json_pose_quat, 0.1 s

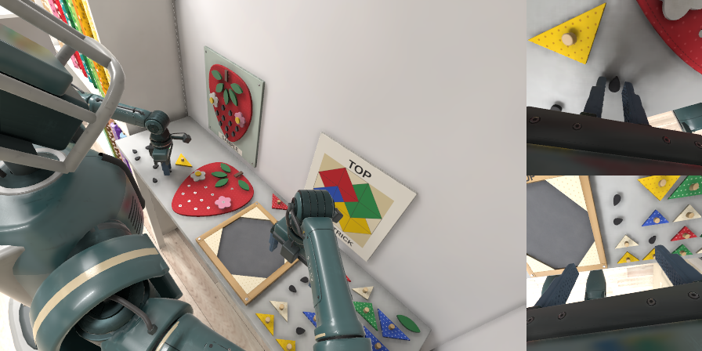R 369 -288 169, 1 0 -100, 8 -100 0, 110. L 344 313 18, 0 1 -100, -59 -81 -1, 24. Base. Camera 79 -434 742, 52 49 -70, 75 -66 9
{"right": {"position": [0.369, -0.288, 0.169], "rotation": [0.002, -0.999, -0.041, -0.003], "gripper": 0.110}, "left": {"position": [0.344, 0.313, 0.018], "rotation": [0.006, -0.951, 0.309, 0.001], "gripper": 0.024}, "base": [0.000, 0.000, 0.000]}

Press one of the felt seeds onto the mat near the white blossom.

{"left": {"position": [0.344, 0.313, 0.012], "rotation": [0.006, -0.952, 0.305, 0.001], "gripper": 0.012}}
